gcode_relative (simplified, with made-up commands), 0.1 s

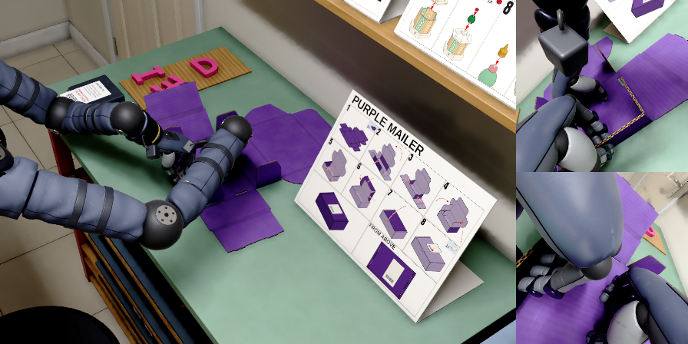R 584 -38 16, 2 0 -100, 10 100 0, 28, tips 13 16 123, 15 74 124, 6 44 73, -10 40 65, -21 40 58. L 480 -55 52, -1 0 -100, -100 -1 1, 0, tips 16 -36 123, 21 -49 123, 5 -49 123, -12 -49 122, -28 -50 109. Base. Camera 96 -1261 1182, 33 67 -67, 90 -44 -1

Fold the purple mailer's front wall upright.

T1 G91 G1 X0.0 Y0.0 Z0.0 A0.0 B0.0 C0.0 S37.8
T2 G91 G1 X1.7 Y0.0 Z-4.6 A0.0 B2.9 C0.0 S0.0
T2 M100 (thumb) 0.0 -1.4 -1.1
T2 M100 (index) -0.5 1.7 -0.6
T2 M100 (middle) -0.1 1.2 -0.5
T2 M100 (ring) 0.4 3.9 -1.9
T2 M100 (little) 0.0 1.2 0.0
